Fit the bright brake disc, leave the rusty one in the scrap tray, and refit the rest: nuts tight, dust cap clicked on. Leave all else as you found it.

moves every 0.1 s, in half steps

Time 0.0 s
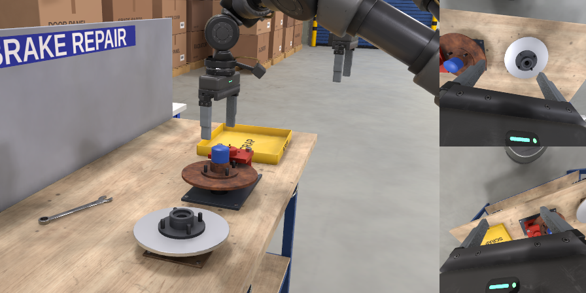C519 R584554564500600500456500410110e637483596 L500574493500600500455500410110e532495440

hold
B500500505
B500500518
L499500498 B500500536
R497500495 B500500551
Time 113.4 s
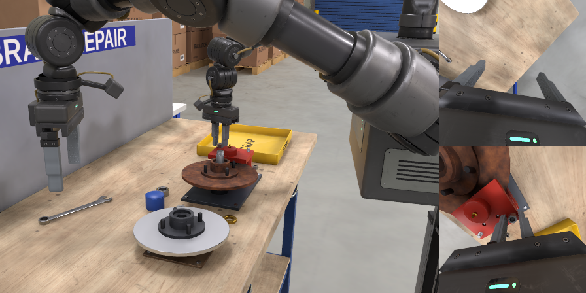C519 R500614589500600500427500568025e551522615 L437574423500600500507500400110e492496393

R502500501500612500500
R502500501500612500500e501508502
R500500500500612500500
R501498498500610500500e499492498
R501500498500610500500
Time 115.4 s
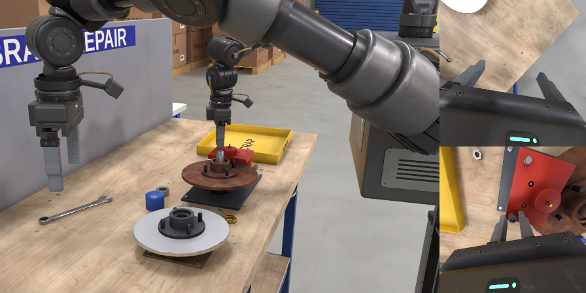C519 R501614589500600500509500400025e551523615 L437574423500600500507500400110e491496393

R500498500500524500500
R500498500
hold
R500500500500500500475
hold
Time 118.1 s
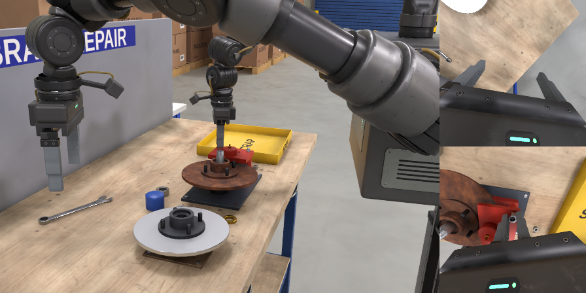C519 R501613589500600500484500599016e551518613 L437574423500600500507500400110e492496393

R500502500500386500500
R500502500500386500500
R500502500500386500500
R502502501500386500500e501506502
R502502501500386500500
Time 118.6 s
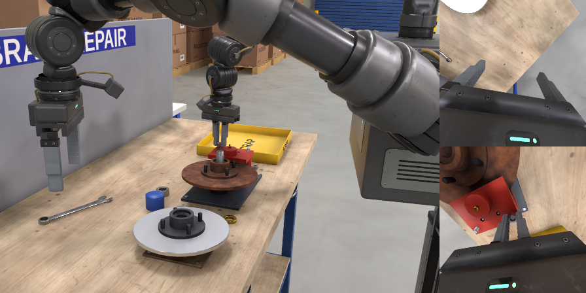C519 R501613589500600500412500547016e551518613 L437574423500600500507500400110e492496393

R500502500500386500500
R500502500500386500500
R500502500500394500510
R500502500500432500509
R500502500500472500500
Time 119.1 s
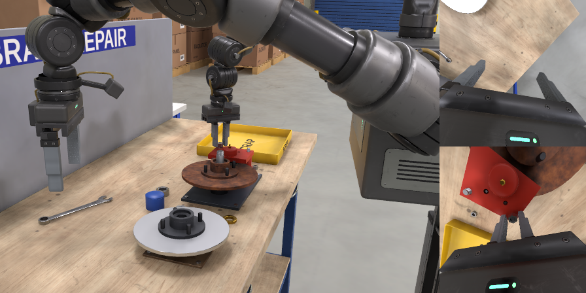C519 R501614589500600500412500452026e550517613 L437574423500600500507500400110e492496393

hold
hold
hold
R500500500500544500500e502496501
R500500500500590500500
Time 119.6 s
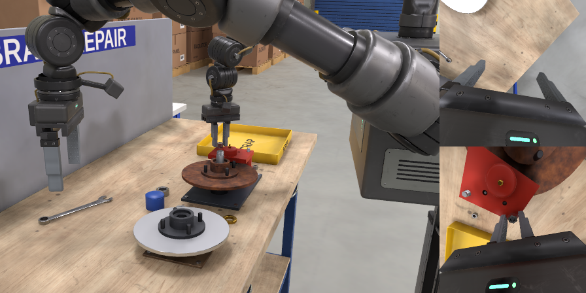C519 R501614589500600500405500468025e550517613 L437574423500600500508500400110e492496393

R502500501500612500500
R502500501500612500500
R500500500500612500500
R500500500500612500500
R500500500500612500500e505508506
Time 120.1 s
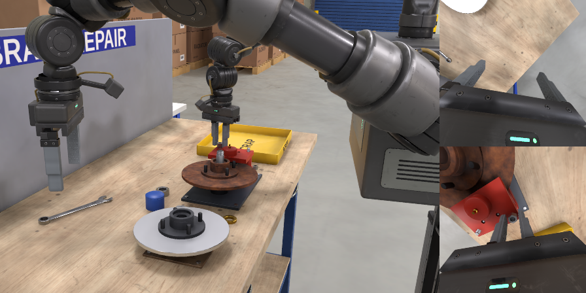C519 R501614589500600500422500562025e551521614 L437574423500600500507500400110e492496393

R500500500500612500500
R500500500500612500500
R500500500500614500500
R500500500500612500500e501506502
R501500498500612500500
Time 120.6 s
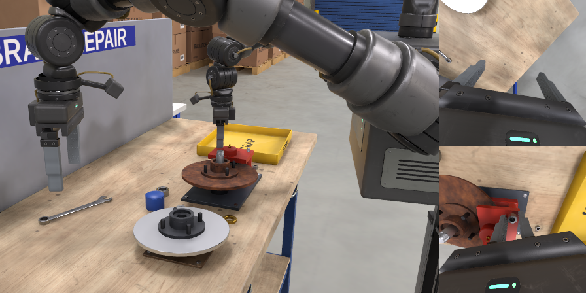C519 R501614589500600500510500599025e551524615 L437574423500600500508500400110e492496393

R501498498500614500500e499496498
R502500501500612500500e501492498
R500498500500612500500
R500500500500612500500
R500500500501612498500e496506499
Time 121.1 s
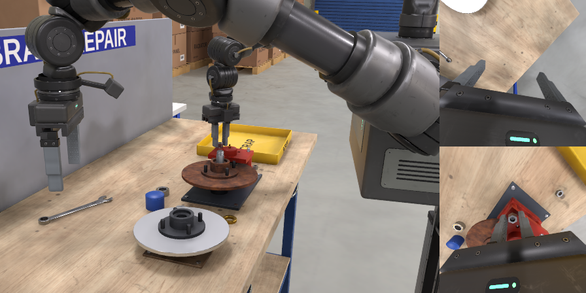C519 R501614589500600500584500554025e552524615 L437574423500600500508500400110e492496393

R500500500501612498500e497492497
R501500498500614500500
R501498498500612500500e500502500
R502500501500614500500
R499500502500612500500e499492498
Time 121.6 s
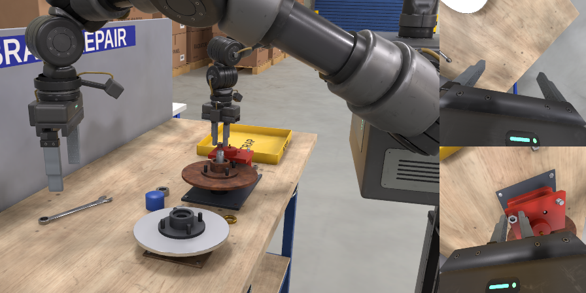C519 R501614589500600500586500449025e552524615 L437574423500600500508500400110e492496393

R500500500500612500500
R500498500500612500500e497498497
R501500498500614500500
R500500500500608500500e500500500
R502498501500582500500e501488498
